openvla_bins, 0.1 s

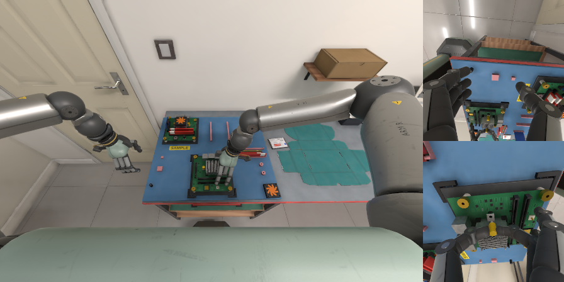R 44 125 676, -25 58 78, 1 81 -59, 7, tips 0 -14 128, 23 78 145, 0 10 130, -23 79 145. L -337 83 627, 17 58 80, -1 -81 59, 82, tips 0 51 145, 23 -49 146, 0 -49 146, -23 -49 146. Base. Head 0 54. Camera 692, 0 -58 -81

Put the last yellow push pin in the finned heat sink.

130 128 130 128 128 128 0 128 131 125 128 128 128 128 123 124 128 127 128 128 128 128 128 128 128 167 128 128 128 128 128 128 128 128 128 128 128 128 128 128 128 128 128
